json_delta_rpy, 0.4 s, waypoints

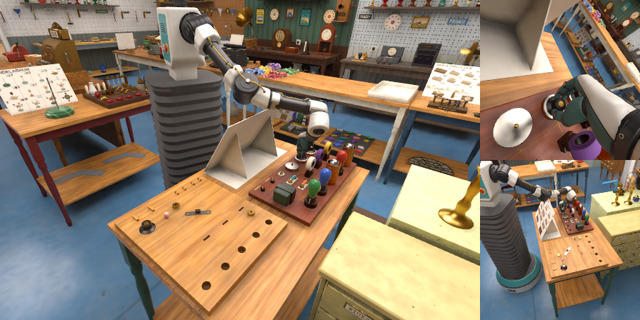R 344 -547 36, 1 0 -100, 44 90 1, 22, tips 15 29 124, 24 65 125, 6 67 125, -10 43 56, -22 42 51. Base. Camera -380 -1290 597, 40 76 -51, 89 -46 1

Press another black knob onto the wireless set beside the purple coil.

{"arm": {"position": {"x": -1.8, "y": 0.9, "z": -12.0}, "rotation": {"roll": -0.4, "pitch": 0.5, "yaw": 0.6}, "grip": 0.07, "thumb": {"thumb_x": 0.9, "thumb_y": 18.8, "thumb_z": -5.9}, "index": {"index_x": -1.1, "index_y": -9.9, "index_z": -2.9}, "middle": {"middle_x": -0.1, "middle_y": -8.0, "middle_z": -1.9}, "ring": {"ring_x": -0.1, "ring_y": 0.3, "ring_z": -0.1}, "little": {"little_x": 0.6, "little_y": -0.4, "little_z": 0.2}}, "base": {"forward": 0.3, "left": 0.4, "turn_left": 0.1}}
